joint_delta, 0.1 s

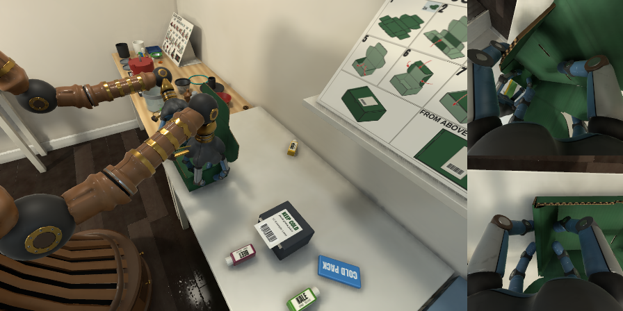R joints 19 22 -43 85 19 -100 -22, 654 -94 43, -1 6 -100, 68 74 4, 51, tips 0 -36 177, 34 1 177, 1 34 177, -38 0 177. L joints 14 14 -8 78 51 -93 -89, 652 104 49, 4 -75 -66, -7 66 -75, 74, tips 0 46 176, 92 -1 179, 0 -48 179, -84 5 180. Torso joints 512. Base. Camera 478 -599 651, 36 62 -70, 88 -47 3

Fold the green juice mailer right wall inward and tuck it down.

R489506489487473498516491t500504499i495499499m499494499r505500499 L499501502481514506488520t500521505i496499501m500500500r507501501 T499 B500500500
